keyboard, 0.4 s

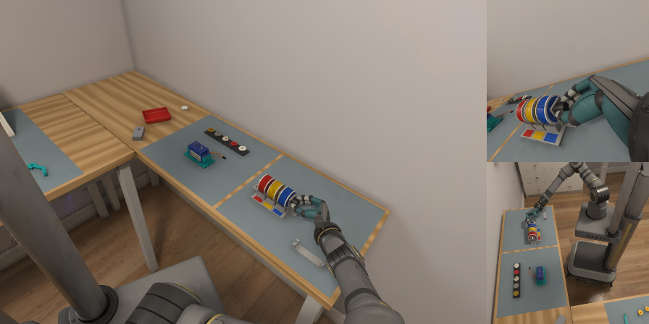R 182 585 511, -70 31 64, 67 0 74, 16, tips 12 23 104, 18 52 106, 3 51 105. Base. Camera 629, 4 66 75, 100 -6 0

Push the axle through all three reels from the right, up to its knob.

> f1 z8 thumb -1 -8 1 index 0 8 1 middle 0 7 0
